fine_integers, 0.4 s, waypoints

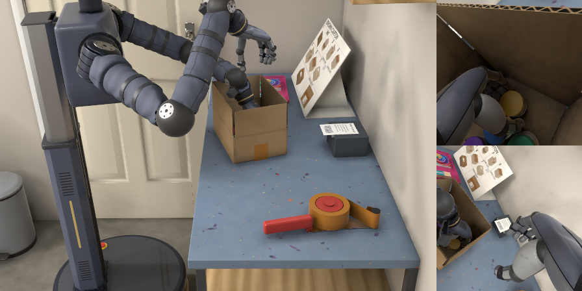R 501 -250 362, 8 4 -100, 87 49 9, 60, tips 15 9 125, 21 84 125, 4 84 125, -12 85 121, -27 87 109. L 527 -138 41, -21 -12 -97, -88 45 14, 56, tips 15 -11 125, 21 -82 126, 4 -82 125, -13 -79 122, -27 -81 109. Base. Camera 209 -1649 889, 11 87 -49, 99 -15 -4
50139,-24950,36177,15545,26772,1180,5993,1478,922,12455,2061,8398,12513,396,8432,12504,-1218,8455,12145,-2702,8730,10915,52714,-13756,4098,15266,-24560,-134,5572,1504,-1148,12454,2144,-8249,12581,370,-8190,12534,-1251,-7891,12165,-2732,-8117,10912,0,0,0

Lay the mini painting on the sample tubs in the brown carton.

50139,-24944,36185,15543,26771,1181,6001,1494,937,12457,2061,8392,12514,377,8439,12582,-1215,8392,12112,-2703,8726,10917,52739,-13771,5063,15263,-24560,-131,5843,1512,-992,12448,2142,-8327,12581,373,-8347,12532,-1250,-8357,12164,-2704,-8571,10902,-1,0,-2
